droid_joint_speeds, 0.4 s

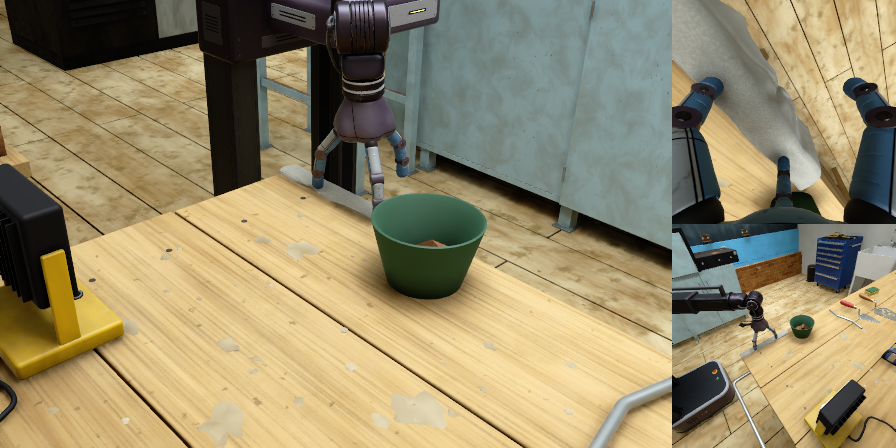R joints 42 153 155 3 -93 -71, 609 -477 867, 0 8 -100, 87 49 4, 138, tips 0 -78 146, 66 38 146, -67 38 146. Torso joints 632. Camera 1331 -1199 1369, -64 59 -49, 67 74 1

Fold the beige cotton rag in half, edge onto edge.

[0.00, 0.000, 0.000, 0.00, 0.00, 0.00, 0.04, 0.000, 0.000, 0.000, 0.000, 0.000, 0.000, 0.000, 0.000, 0.000, -0.002]
